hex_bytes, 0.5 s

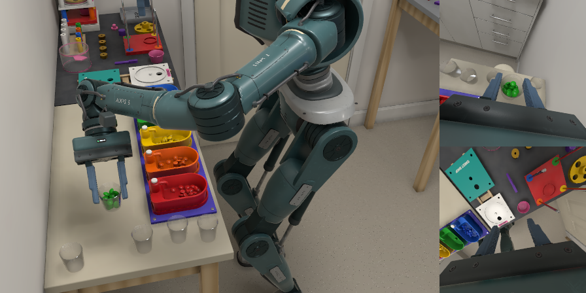R -235 592 1419, 0 100 0, 7 0 100, 60. L -218 668 675, 18 65 -74, -97 -1 -25, 44. Base. Camera 801, 0 63 78, 100 0 0

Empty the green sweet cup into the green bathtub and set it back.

80080080080080080074B4C758A3AE57D5B3AA49F1800800800
